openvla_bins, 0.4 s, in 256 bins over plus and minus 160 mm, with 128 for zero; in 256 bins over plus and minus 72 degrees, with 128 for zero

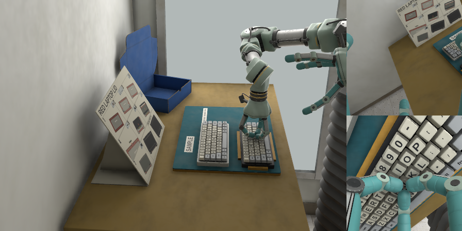R 293 76 1578, 2 90 43, 100 -1 -2, 7, tips 0 -11 133, 10 5 133, -10 6 133. L 315 -92 1100, -88 23 42, 28 -47 84, 142, tips 0 82 147, 71 -41 147, -71 -41 147. Camera 802, -2 -90 -43

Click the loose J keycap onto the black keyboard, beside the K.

128 134 131 128 122 125 1 128 132 128 125 126 128 131 127 128 128 128 128 128 128 128 255 128 128 128 128 128 128 128 128 128
